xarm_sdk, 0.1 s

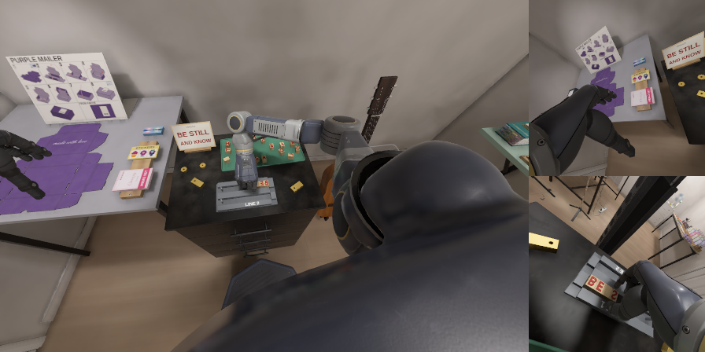R 411 -171 858, -1 0 -100, -92 38 1, 17, tips 15 24 124, 16 69 125, 7 43 71, -10 40 63, -22 40 57. L 511 264 1141, 0 0 -100, -100 0 0, 96, tips 15 12 123, 21 -106 124, 4 -106 125, -13 -107 122, -28 -104 102. Base. Head -31 57. Camera 94 -35 1447, 47 -28 -84, -51 -86 0
right.set_servo_cartesian([411.1, -171.1, 857.6, 179.7, -0.1, -112.5])
right.set_gripper_position(153)
right.move_thumb(15.1, 23.8, 124.5)
right.move_index(15.6, 68.8, 125.2)
right.move_middle(6.7, 43.3, 70.5)
right.move_ring(-10.2, 40.3, 62.5)
right.move_little(-21.6, 39.6, 56.5)
left.set_servo_cartesian([511.2, 264.1, 1141.2, 179.9, 0.0, -90.0])
left.set_gripper_position(850)
left.move_thumb(15.1, 12.0, 123.1)
left.move_index(21.1, -105.7, 124.2)
left.move_middle(4.0, -106.2, 125.3)
left.move_ring(-12.5, -106.9, 121.5)
left.move_little(-28.1, -104.4, 102.2)
base.move(0.0, 0.0, 0.0)
head.move(-30.6, 57.1)

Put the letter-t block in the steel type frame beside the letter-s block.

right.set_servo_cartesian([414.8, -171.3, 876.5, 179.9, -0.2, -114.0])
right.set_gripper_position(154)
right.move_thumb(15.3, 23.8, 124.5)
right.move_index(15.5, 68.3, 125.3)
right.move_middle(6.7, 43.8, 72.9)
right.move_ring(-10.3, 40.5, 64.4)
right.move_little(-20.9, 39.5, 58.1)
left.set_servo_cartesian([511.1, 263.9, 1141.3, 179.8, 0.0, -90.0])
base.move(0.0, 0.2, 0.0)
